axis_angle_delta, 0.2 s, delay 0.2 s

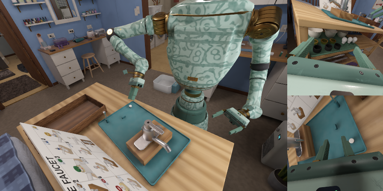R 393 -293 95, 72 -2 -70, -41 -82 -39, 34. L 270 210 -26, 74 -67 -7, -67 -74 6, 110. Base. Camera 867 89 567, -67 -42 -61, -47 88 -8

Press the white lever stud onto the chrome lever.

right position: -1.6 -2.3 -2.1; rotation: -0.74 -0.16 0.65 30.1
left position: 0.0 0.0 0.0
base: 0.0 0.0 0.0
